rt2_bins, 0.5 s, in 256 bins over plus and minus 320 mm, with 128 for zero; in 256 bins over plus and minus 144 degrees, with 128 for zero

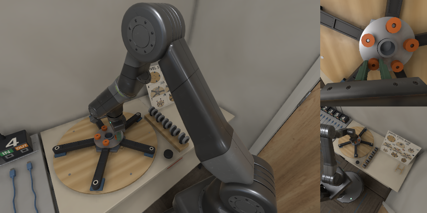R 524 247 65, 0 0 -100, 99 12 0, 27. Base. Camera 14 311 641, 69 -39 -61, -43 -90 9

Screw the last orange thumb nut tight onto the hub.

0 128 128 128 128 128 74 220 128 128 128
